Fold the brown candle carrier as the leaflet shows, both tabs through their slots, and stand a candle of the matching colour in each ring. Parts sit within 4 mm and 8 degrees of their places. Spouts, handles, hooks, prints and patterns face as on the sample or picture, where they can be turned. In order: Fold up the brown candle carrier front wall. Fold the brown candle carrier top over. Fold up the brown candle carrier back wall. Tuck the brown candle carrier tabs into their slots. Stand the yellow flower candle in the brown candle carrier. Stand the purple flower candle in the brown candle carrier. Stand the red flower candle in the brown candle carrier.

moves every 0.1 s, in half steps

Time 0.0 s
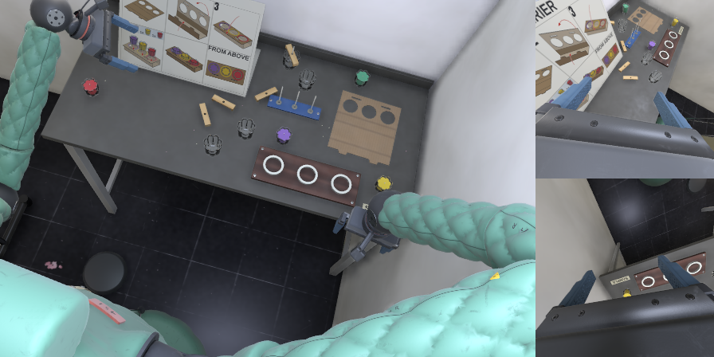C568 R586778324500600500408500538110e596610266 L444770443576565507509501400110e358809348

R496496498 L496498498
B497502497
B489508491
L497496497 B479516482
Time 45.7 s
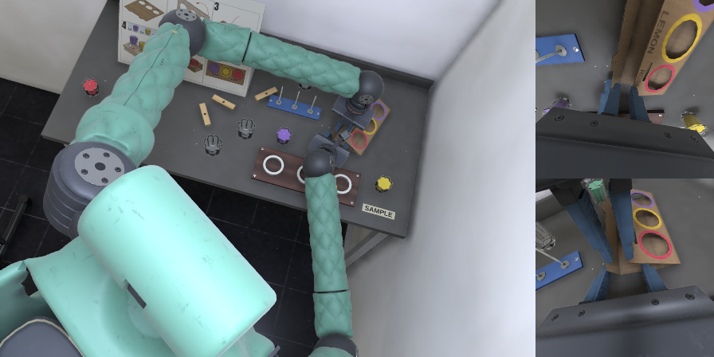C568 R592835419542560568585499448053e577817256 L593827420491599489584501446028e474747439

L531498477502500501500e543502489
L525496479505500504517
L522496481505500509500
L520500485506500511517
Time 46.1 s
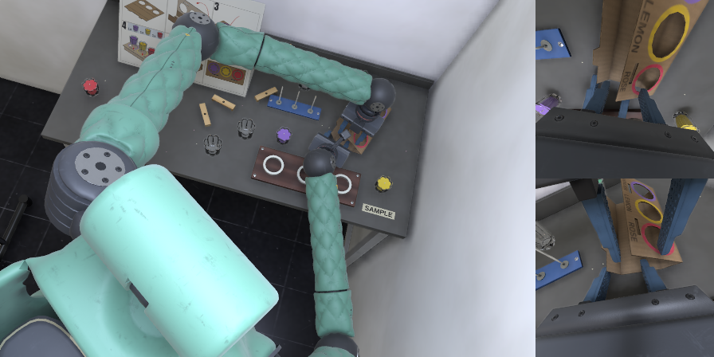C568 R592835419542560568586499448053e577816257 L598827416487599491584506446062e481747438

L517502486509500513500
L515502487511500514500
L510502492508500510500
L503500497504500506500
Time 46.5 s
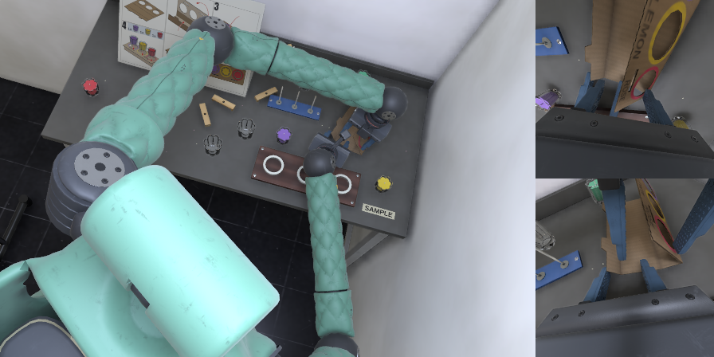C568 R592835419542560568586499448053e577816257 L601828415479598497583516447068e490747435

L498500499
hold
L499500497502500501500
R499514497
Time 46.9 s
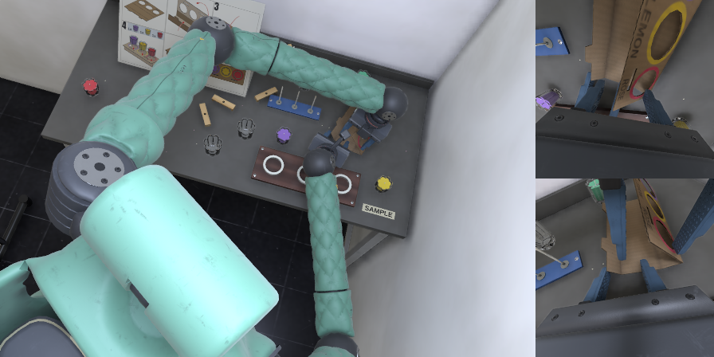C568 R592835419542560568586499448053e577816257 L601828415478598498583517447068e491746435

hold
R500512496
R500506496
R500500496
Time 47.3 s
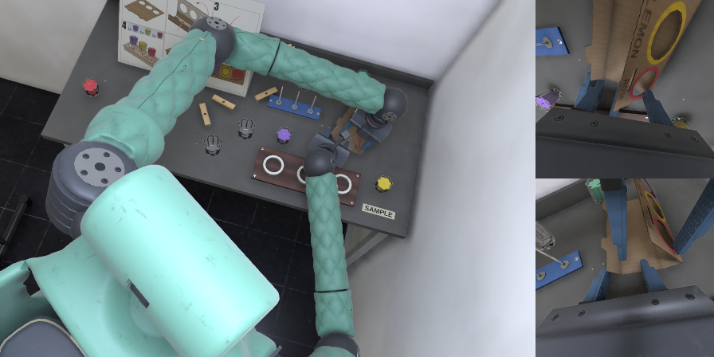C568 R592835419542561568586499448053e577816257 L601828415478598498583517447068e491746435

R499496497
R499492497501502503511
R503492497501504503500
R507494494499506502521
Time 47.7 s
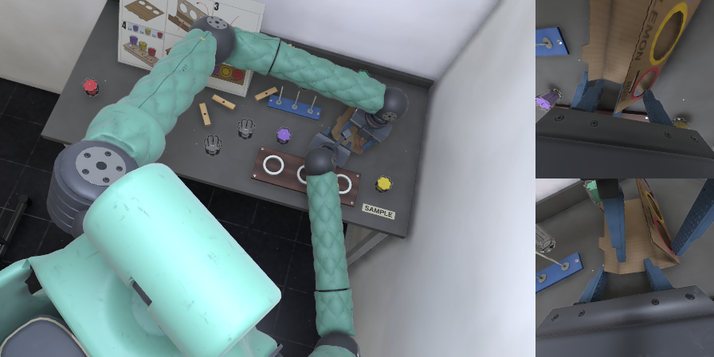C568 R593834419542561567585500447074e577816257 L601828415478598498583517447068e491746435

R510496493500506500500
R510500493500504500500
R507504494
R503508497500502500500
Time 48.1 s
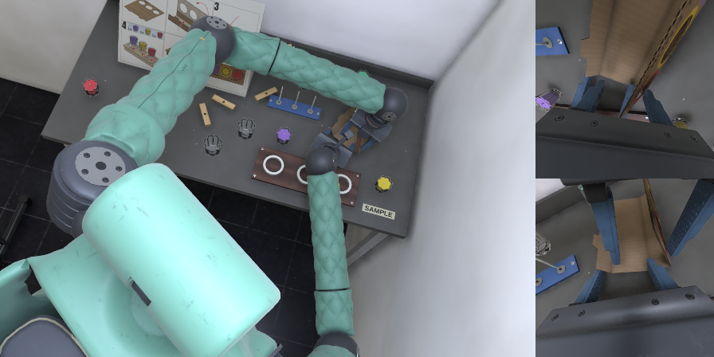C568 R594834419544562566583500445074e577816257 L601828415478598498583517447068e491746435

R501512498
R501514498
R502516496
R502518496
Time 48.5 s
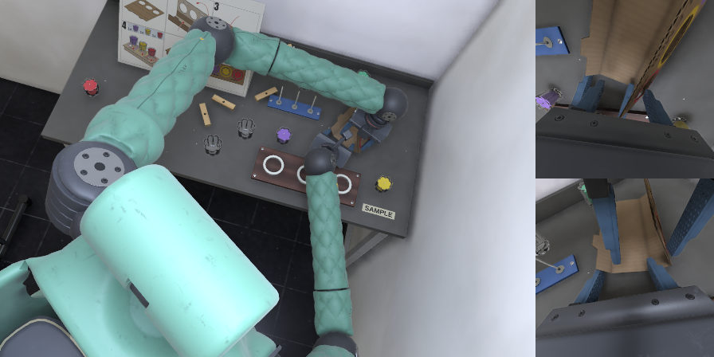C568 R594835419545561566583499444074e577816258 L601828415478598498583517447068e491746435

Re493502506
R502516496500500504495 L500498500501502503506
R503516495 L502494501504508506500
R505516494499500506495 L506492501508510510514
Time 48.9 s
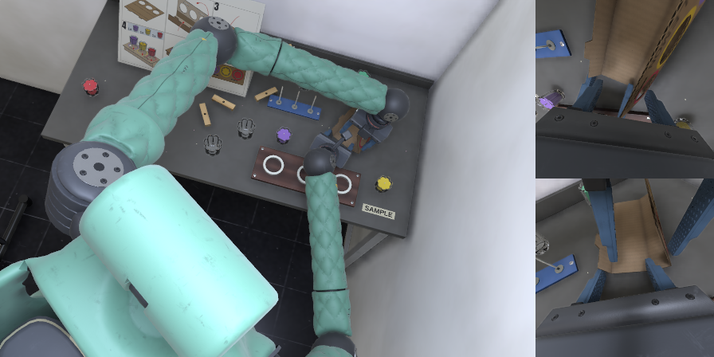C568 R594835419546560566583498444065e576817257 L601828415476597500581520445082e492746434

R508516493 L509492495510506516500
R509516491499502506495 L508494493513502519508
R509516491 L509496491515500520500
R508516493499500506495 L508498493515500520508
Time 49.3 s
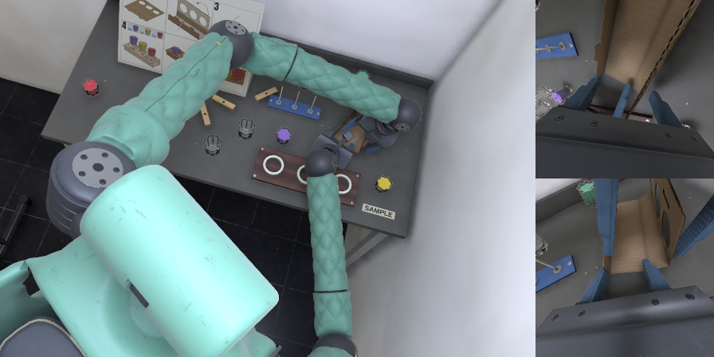C568 R595835418545560566583498444055e576817257 L603827414463592509576536446098e502744431

R508516493 L503502495512500517500
R508516493 L498506499508500510500
L493506501506500507500
L492504503
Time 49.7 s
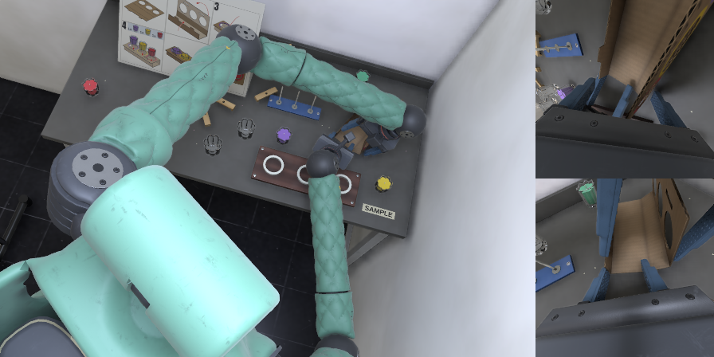C568 R596835418545560566584499445055e577817256 L602829414456589514573545448098e507744428

L492500503501500503500
L489496504501500503500
L492488503505500504500
L492484503506500507500e518488495
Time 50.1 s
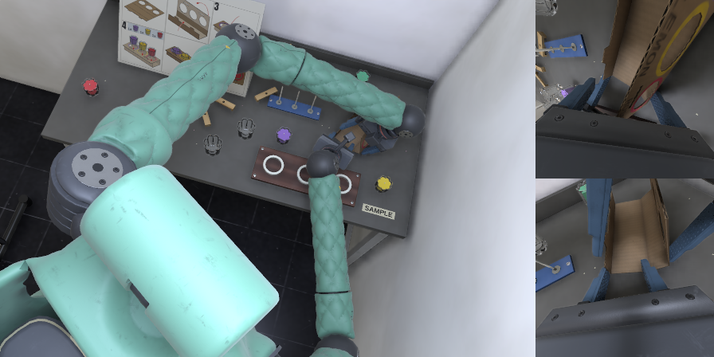C568 R596835418545560566584499445056e577817256 L601828415454587516572547449098e507744429

L495484502506500507500e524480496
L495486502506500507500e524480496
L496490500
hold
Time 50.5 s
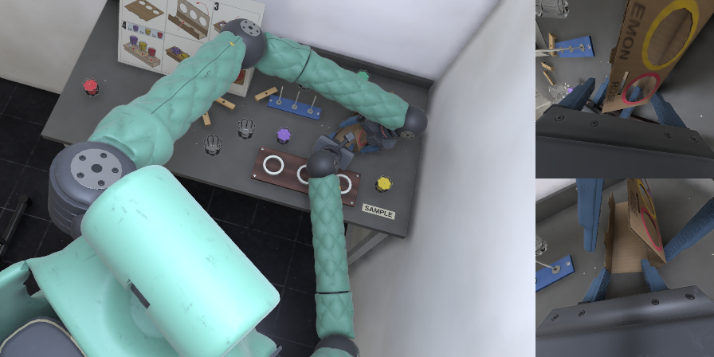C568 R596835418545560566584499445055e577817256 L600826416451585518570551450099e509740429

hold
L496492505501508503500
L491488509503512503500
L489486510506510507500e512486499
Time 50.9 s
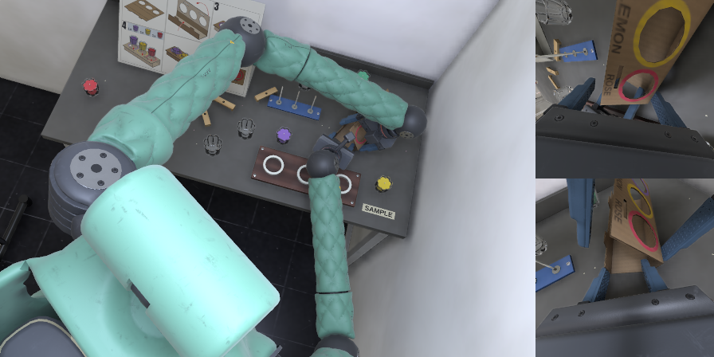C568 R596835418545560566584499445055e577817256 L599825418451584522567553447099e509739430

L490486508507504508500e521478497
L491488505507500510500e525476494
L492490503506500507500e525478494
L492490503506500507500e523482493
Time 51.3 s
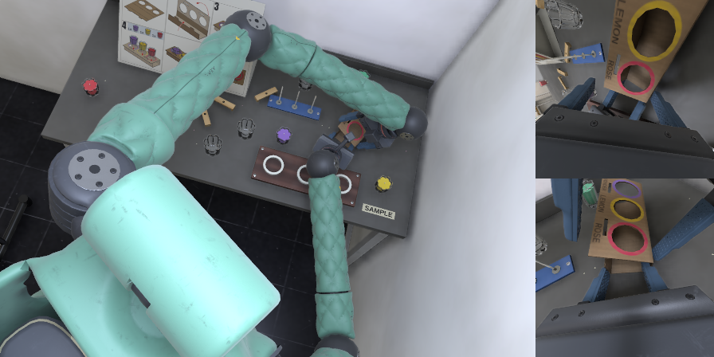C568 R596835418545560566584499445055e577817256 L598823419447581526563558449099e511733430

L493492501505500504490e523484493
L498496499503500503500e524484491
R503516495497502505497 L502502496501500503480e525488489
R505516494497502505490 L504504495e524498487
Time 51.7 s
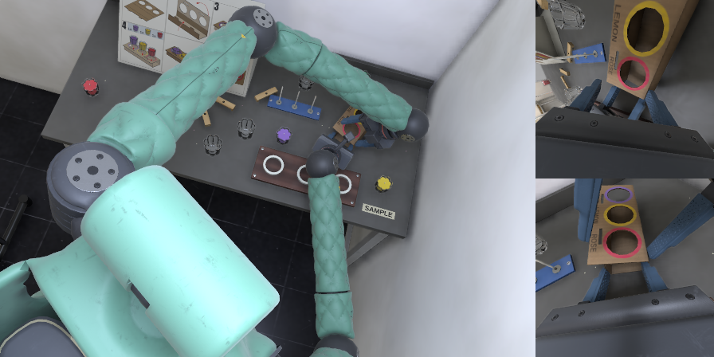C568 R595835418545560566583498445055e577817256 L598823419445579527562560450079e515729430

R507516494499502506490 L505506494500500500489
R506516496500502504497 L505508494499500497500
L504510495496500494500
R504516495 L502514496489500486500
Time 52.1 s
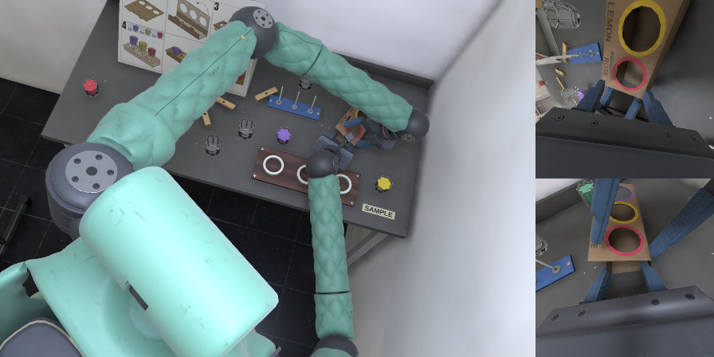C568 R595835418545560566583499445053e577817256 L599824418448581525564557448068e515729430

L498518499482498481500
L492518503480498476500
L492520503480500476500
R504516495497502505503 L492518503480500476500
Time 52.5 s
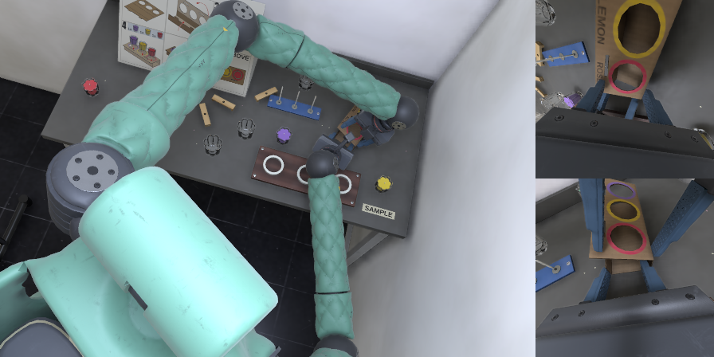C568 R596835418545560566583499445053e577817256 L599826418464593511573535441068e504731435

L493516501483500479500
L492514503487500485500
L492512503490500489500
L492510503494500493500
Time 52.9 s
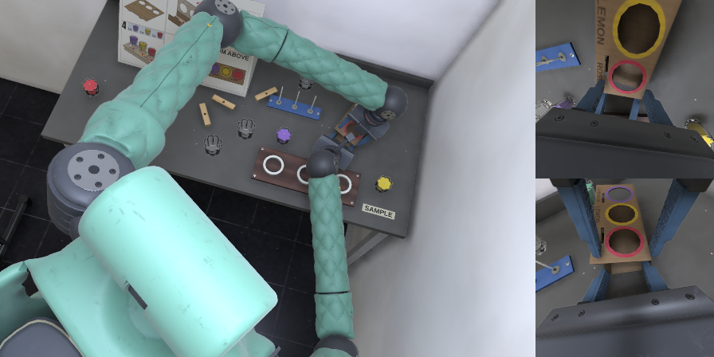C568 R596835417545560566583499444056e577817256 L598827418476597502576520438068e495733438

L492510503e498504499
L493508501500498500500
L493508501
R503516497497500505497 L492508503500500500500
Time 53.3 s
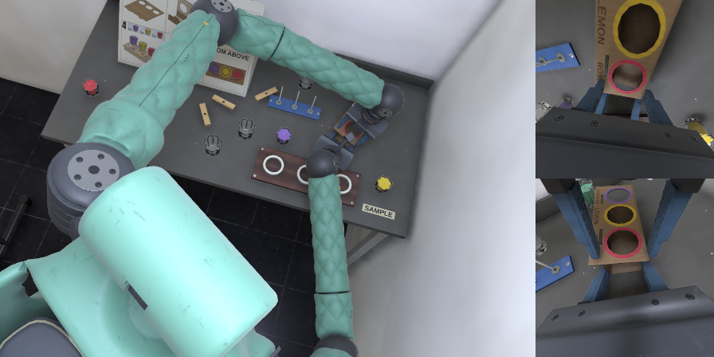C568 R596835417545560566583499444056e577817256 L598827419478597501577518438068e492733439

R503516497497500505496 L492508503498500499500
R504516495500502504509
R505516494500502504500 L493508501
hold
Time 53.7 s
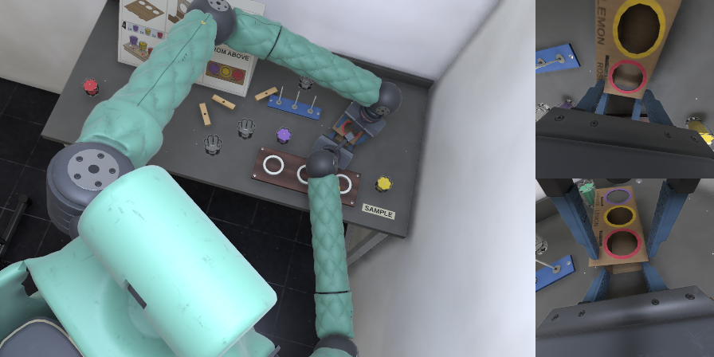C568 R595835418545560566583498445055e577817256 L597828419479598499577516438068e491733440

hold
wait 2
L496506498498500499500
L496506498494500493500
L496506498492500490500
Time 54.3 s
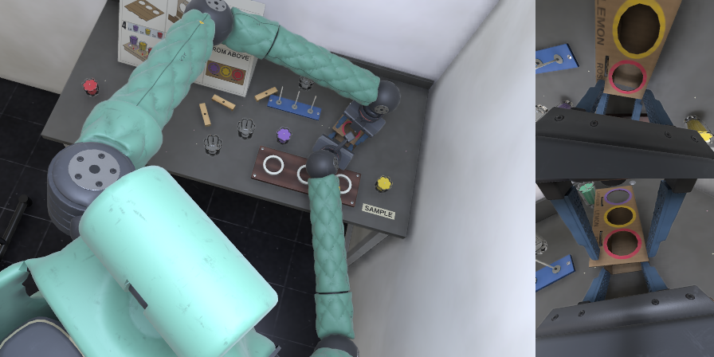C568 R595835418545560566584498445055e577817256 L597828419482598497577512438068e489734440

R504516495 L496506500490500489500
L496506500492500490500
L496506498493500492500
L496508498495500496500
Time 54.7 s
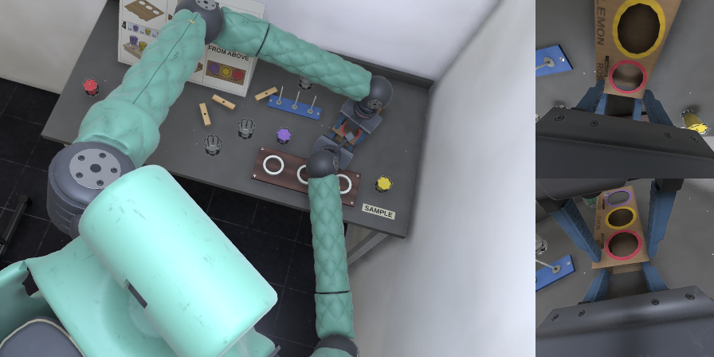C568 R595835418545560566584498445055e577817256 L597828419490599490578501437068e483736441

L496510498497500497500
hold
hold
R503508495
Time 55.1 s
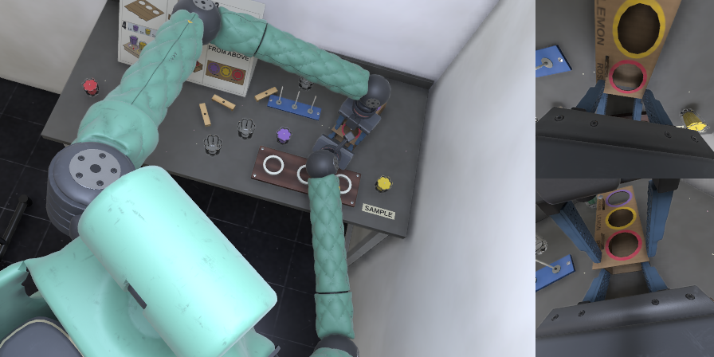C568 R595835418545560566584498445055e577817256 L597829419492599489578500437068e482736441

R498502495
R490496489
R481492478
R475486469
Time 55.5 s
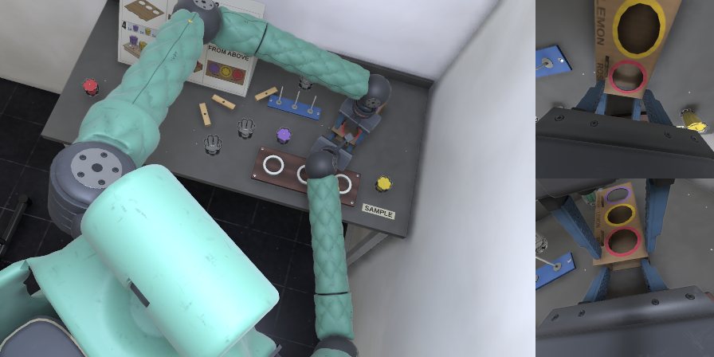C568 R594835416544561565583499444055e577817254 L597829419491599489578500437068e482736442

R476486471e488506488
L497508497
hold
hold
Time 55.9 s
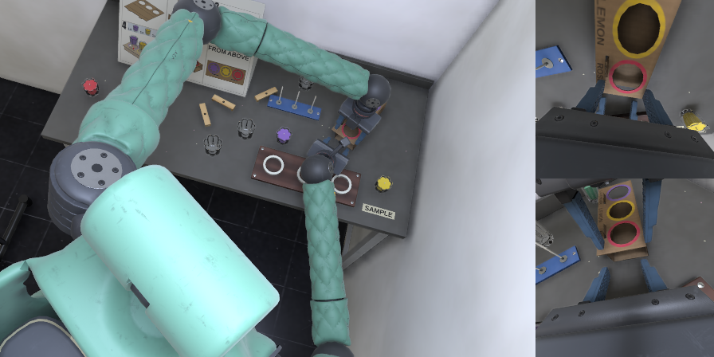C568 R591833412544561566583500444055e575819252 L597829420492599489578500437068e482736441

R499498497 L499498497500500500500
hold
hold
L500498496
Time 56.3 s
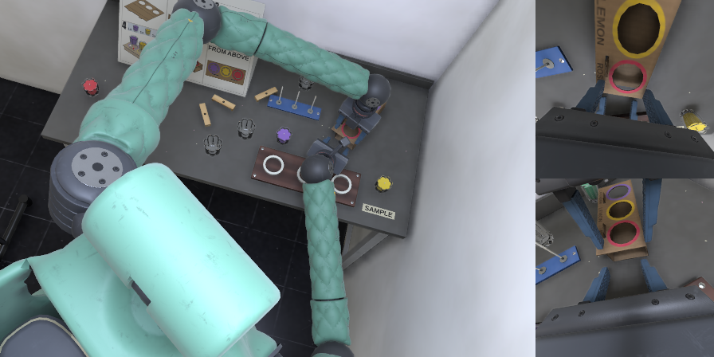C568 R591833412544561566583500444055e575819252 L597829420492599489578500437068e482736442

hold
R500494496500500500503 L500494496
R500486496 L500484496
R496470494 L503468497
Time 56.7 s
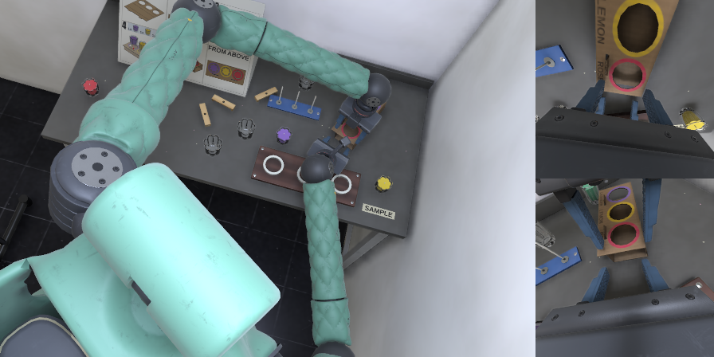C568 R590831412544562566583500444058e575818251 L597827419492599489578500437068e481736442

R493450490 L506446501
R490432482 L513428495502504496490
R483422466e507498499 L526424472507514481500
R474426446e501504483 L534436445511522467500
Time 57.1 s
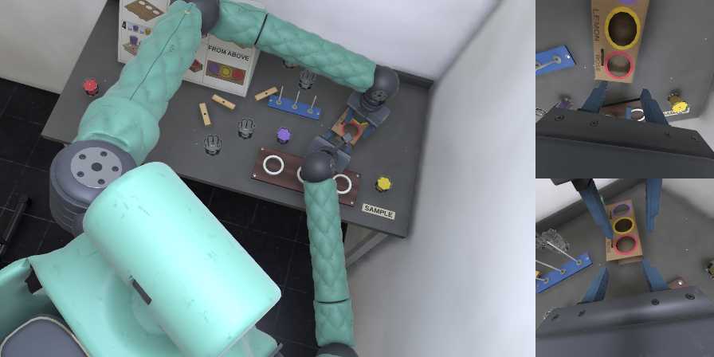C568 R588818407544562566583500444058e577818251 L601813416500600492573495432058e481731444

R467444423e497508459 L541450420515530458500e497494503
R463464408e497510439 L547466403518534456500e505504498
R460480400e493512429 L550482395520534456500
R458484399e490512425 L550492395525532456500
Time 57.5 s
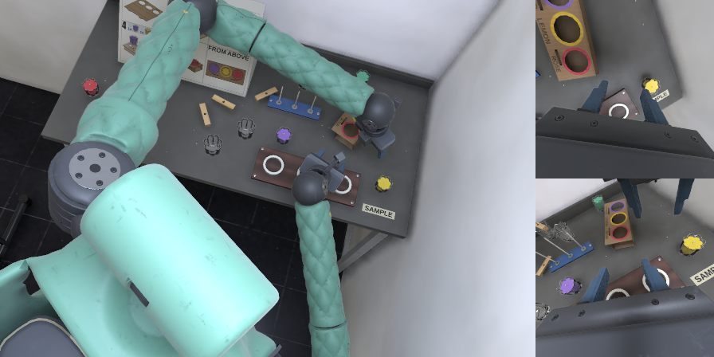C568 R580810388544561566583500445058e576820238 L611807397530595502552486416058e480730444

R460490400e487510423 L548500401530532454500
R458492399e487508419 L544508410533532453500
R458492399e487504419 L533516434533530458500
R460494405e488500420 L522522457529524465500
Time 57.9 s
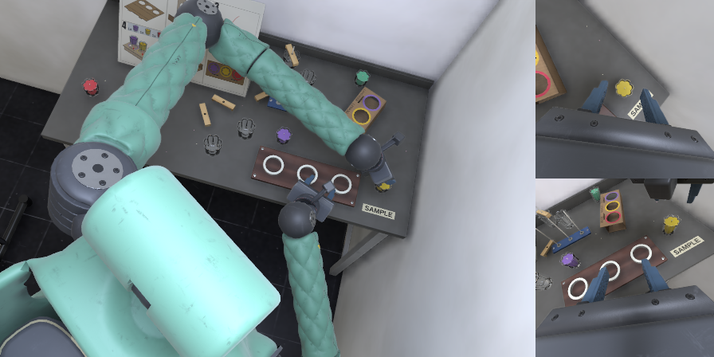C568 R572809370544561566583500445058e573822220 L619809382557581512530493405058e483738440

R466496416e491498430 L510518478520514476500
R472498432e492496441 L504512491513508486500
R482498454e495498463
R489500471
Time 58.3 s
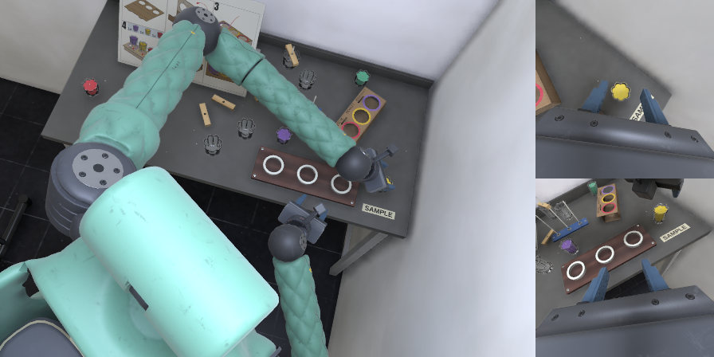C568 R566808355544561566583500445058e570822206 L620812379567573516523500403058e482743439

R495498487 L500500500
hold
hold
hold
L503504497
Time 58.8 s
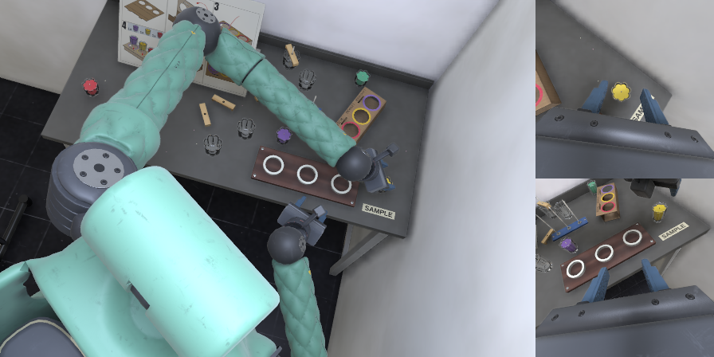C568 R566808354544562566583500444058e570822205 L621812379567573516523500403058e482744439

L507514499
L514530502
L519542502
L515544500
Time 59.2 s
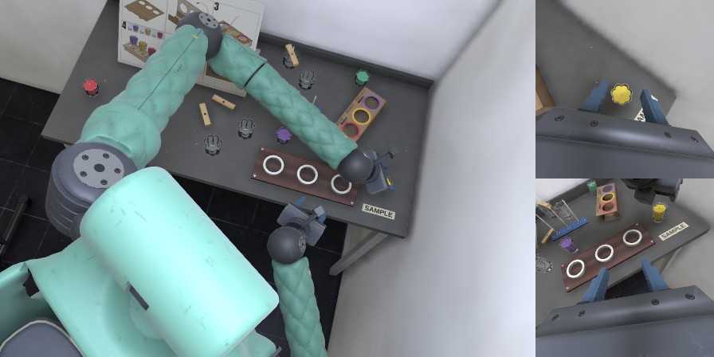C568 R566808354544562566583500444058e570822205 L623819380567573515523500403058e484747437

R499498497 L506538501
L500528500
L499520497
L499510497
